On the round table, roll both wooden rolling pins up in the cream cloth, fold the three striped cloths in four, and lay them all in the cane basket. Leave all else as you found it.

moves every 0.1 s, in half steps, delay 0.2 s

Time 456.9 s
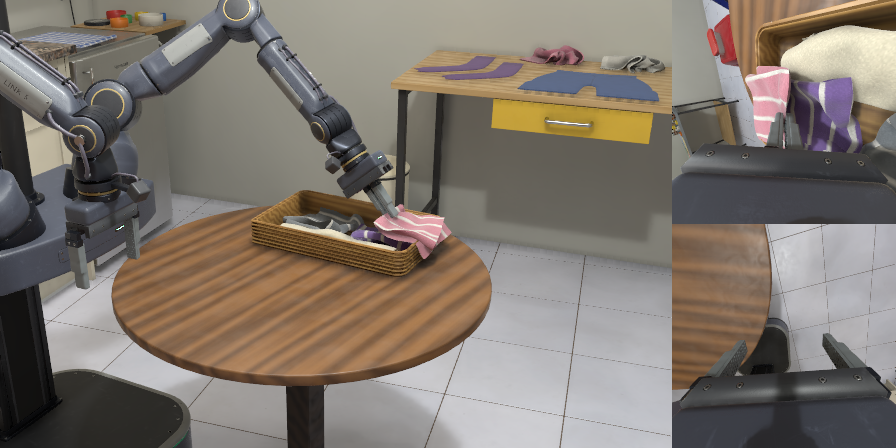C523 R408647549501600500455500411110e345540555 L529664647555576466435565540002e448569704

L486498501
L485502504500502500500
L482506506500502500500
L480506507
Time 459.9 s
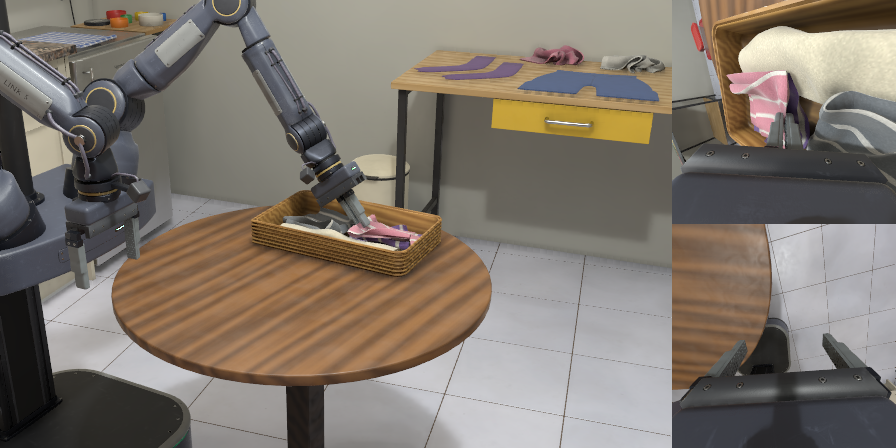C523 R408647549501600500455500411110e345540555 L515672654553579469432562539002e444561691

hold
L502496499
L498496501
L491492504
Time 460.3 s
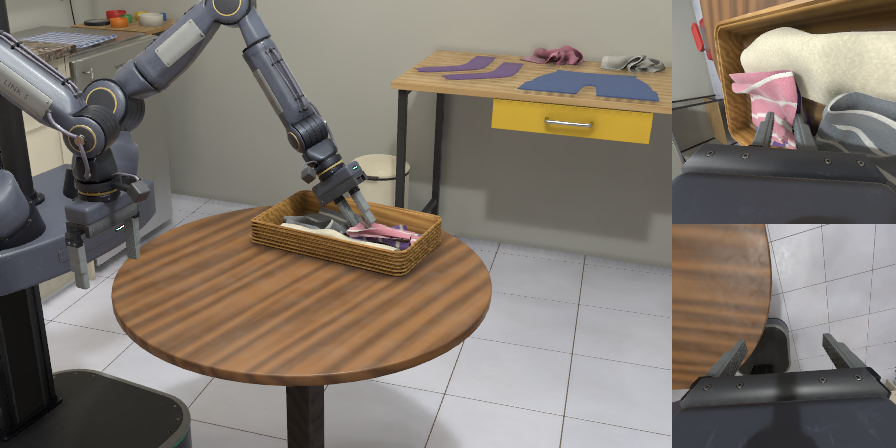C523 R408647549501600500455500411110e345540555 L515672654553579469432562540027e444561692

L483488508
L477480510
L474474512
L472466513
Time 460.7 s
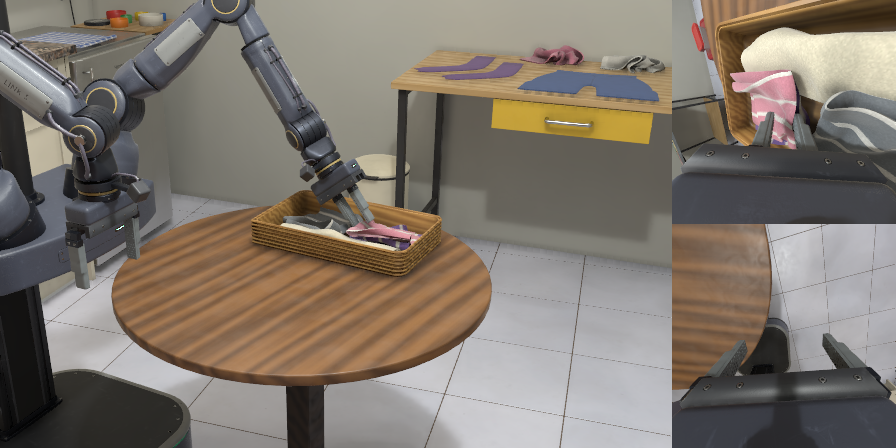C523 R408647549501600500455500411110e345540555 L514671655553579469432562539027e443560692

L474462512
L479472508502500506500
L489476506506498511500e490518593
L498474511508498514500
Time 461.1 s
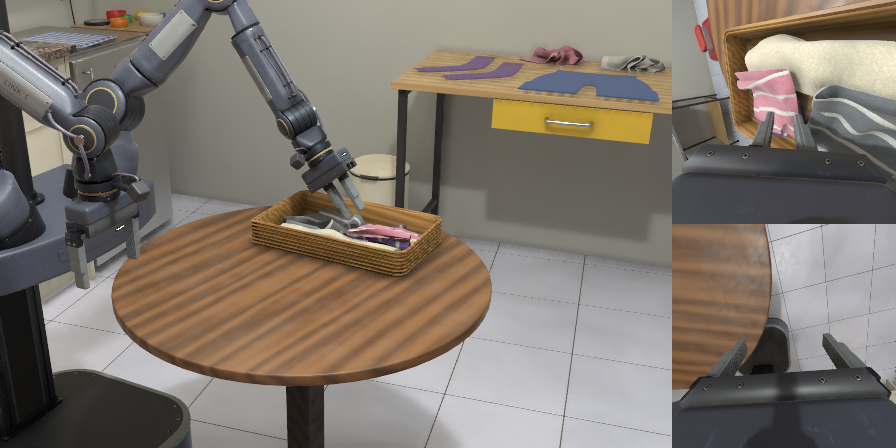C523 R408647549501600500455500411110e345540555 L509664657553579469432562540027e437554696

L500468513509498516500
L494468509509500518500
L492470506509500518500
L494476505509498516500
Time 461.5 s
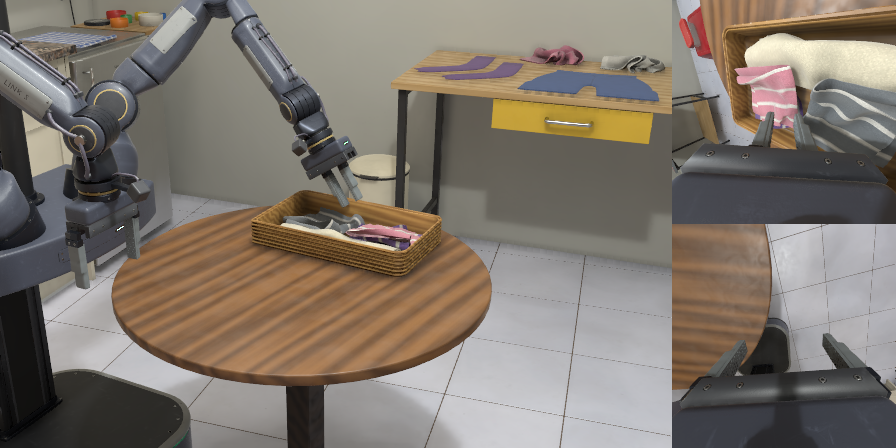C523 R408647549501600500454500411110e345540555 L508659659546585474426553542027e435558712

L495482504506498511500
L497488502502500506500
hold
hold
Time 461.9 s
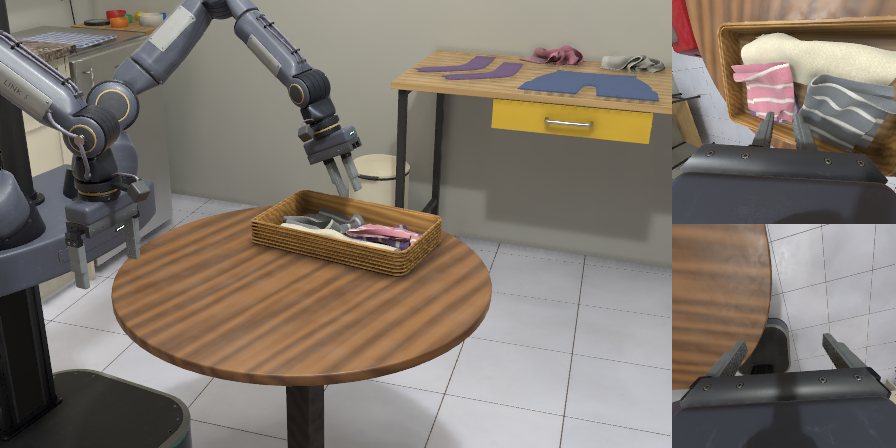C523 R408647549501600500455500411110e345540555 L507654660537591479420542544027e435558714

L499498498
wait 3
L499498498
hold
L497498500
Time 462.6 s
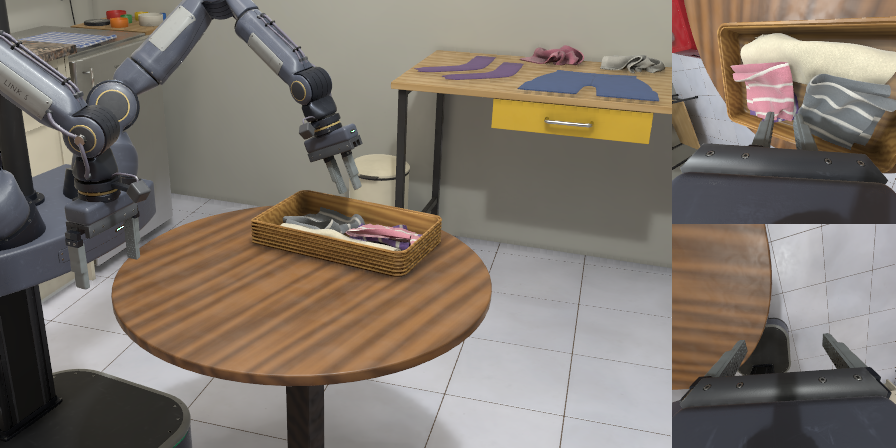C523 R408647549501600500455500411110e345540555 L507654661536591479420541544027e435558714

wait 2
L490492503502496503510
L480482507504492505520
L471474512505488506500
L466470515504486509529
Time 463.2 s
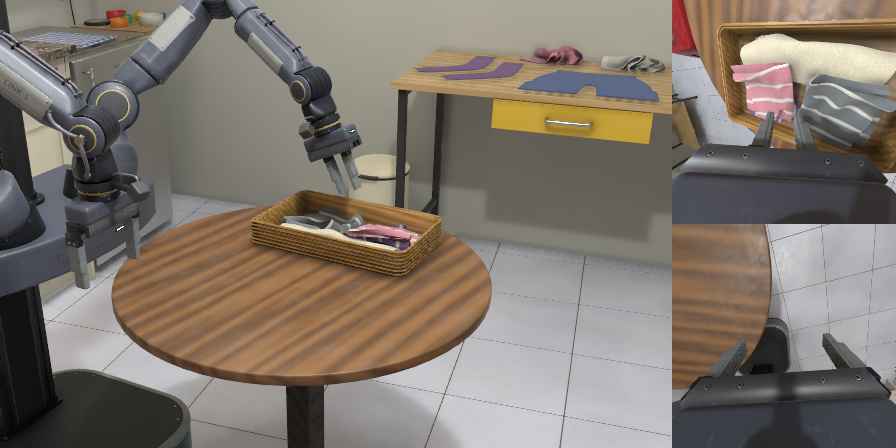C523 R408647549501600500455500411110e345540555 L507654661535592480419540543027e434558714

L461468514505484514500
L459466516505482514528
L458464517505480514500
L454466519504480512510
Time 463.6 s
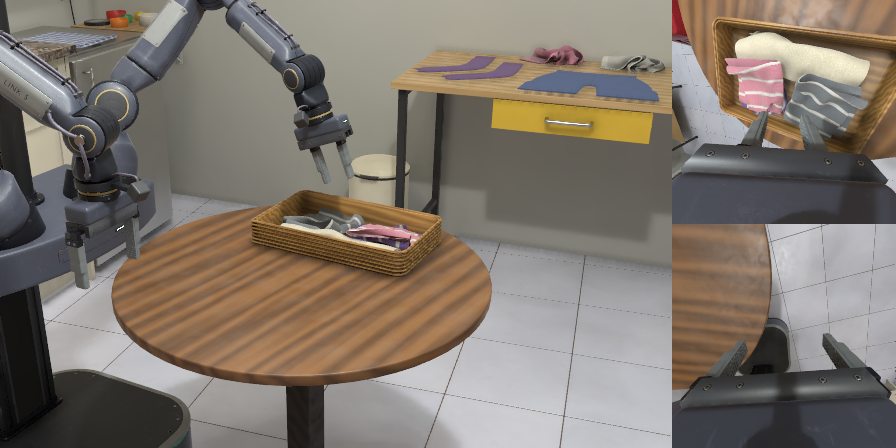C523 R408647549501600500455500411110e345540555 L500648664530594487413533537053e429553713

L455470516504482512500
L455472516504482512505
L454476515502480513500
L452480516501478512505
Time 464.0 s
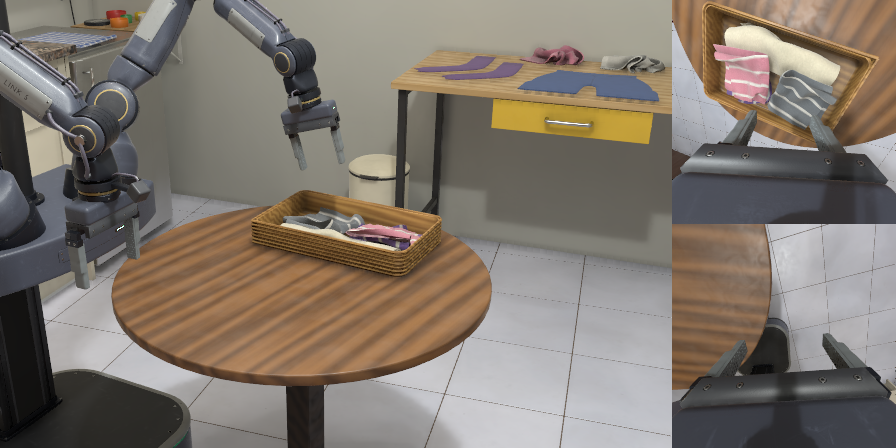C523 R408647549501600500455500411110e345540555 L491641667524597493406524525076e422547712

L449482516501478512500
L444482515500476510504
L441482514500474510500
L439480516500474510505
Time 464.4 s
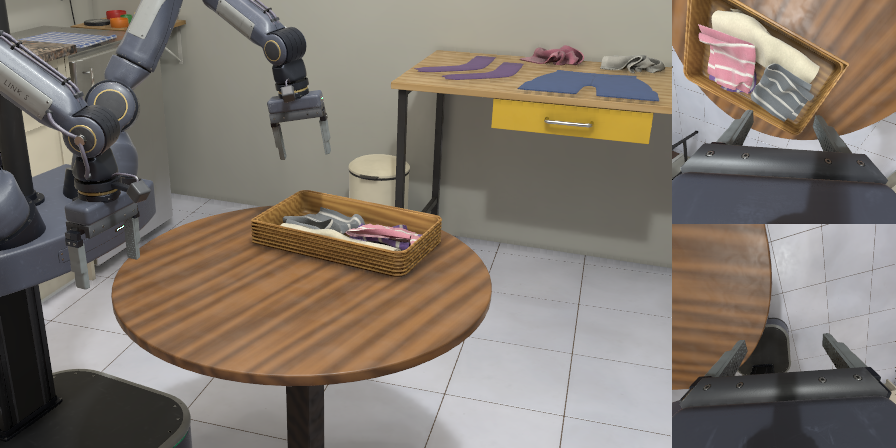C523 R408647549501600500455500411110e345540555 L482637670516599498402516511087e416543712

L441482514501476512500
L444484515500476510505
L447486512499476508500
L447486512499478508504
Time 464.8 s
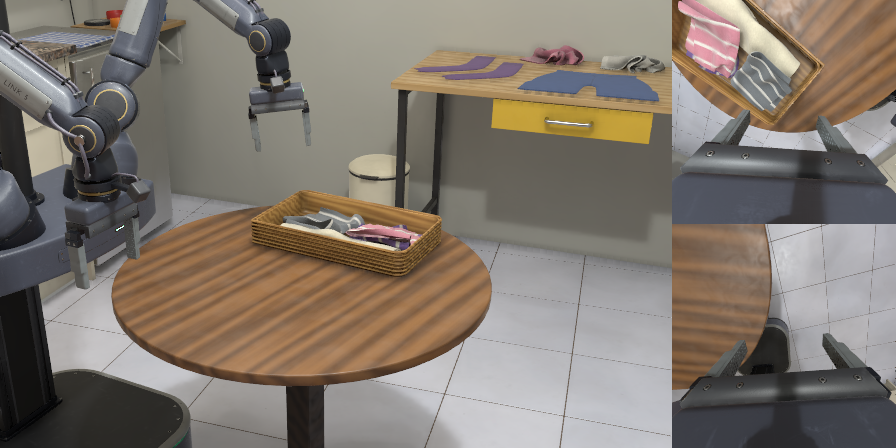C523 R407647549501600500455500411110e345540555 L470633673509600500401509493096e406539711

L453488510499480508500
L459488508498482507505
L468490507499486506500
L474494505499490506500
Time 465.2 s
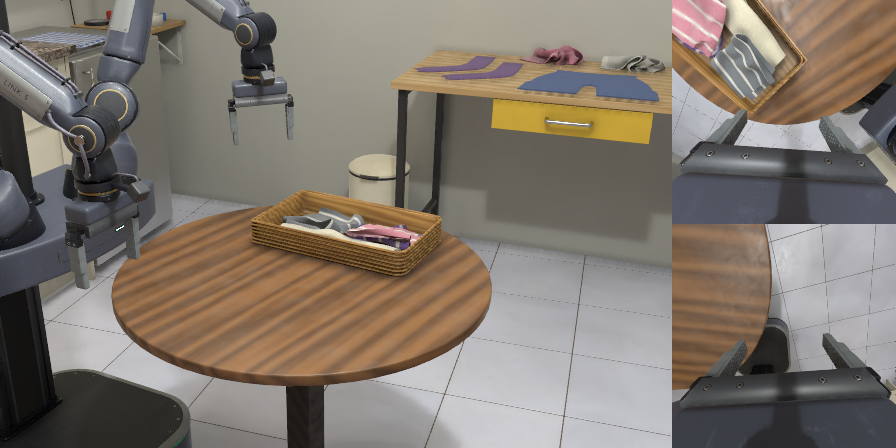C523 R408647549501600500455500411110e345540555 L459631675503600500403503477105e398536711

L485496504500494503500
hold
hold
hold
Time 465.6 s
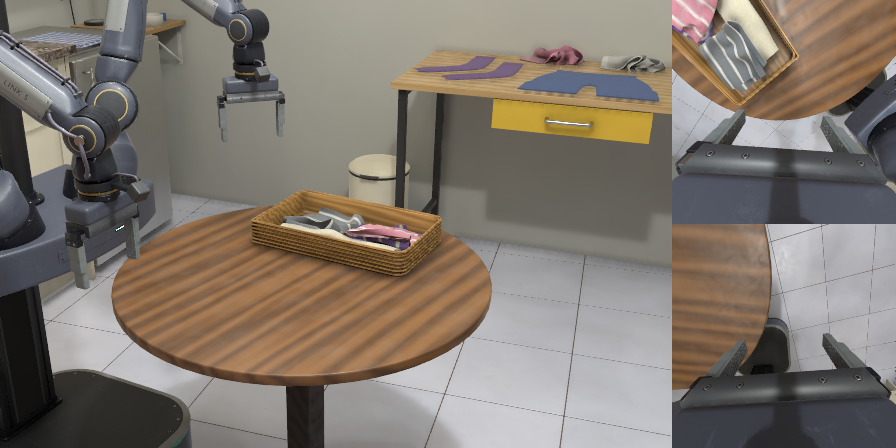C523 R408647549501600500455500411110e345540555 L454630676500600500405500469110e393535710

hold
hold
L498500501
hold
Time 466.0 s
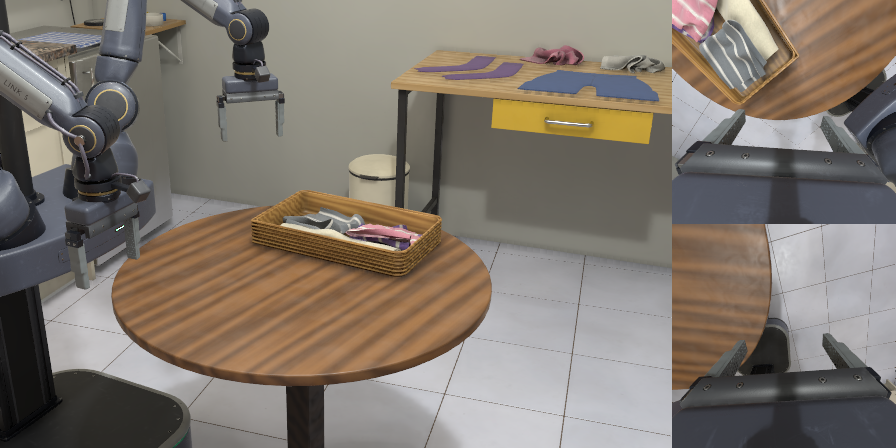C523 R408647549501600500455500411110e345540555 L454630676500600500405500469110e393535710

hold
hold
hold
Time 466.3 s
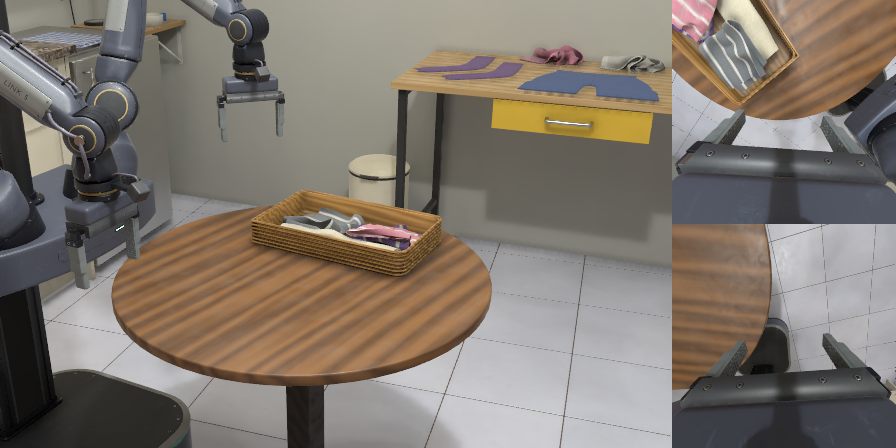C523 R408647549501600500455500411110e345540555 L454630676500600500405500469110e393535710

L498498501
done
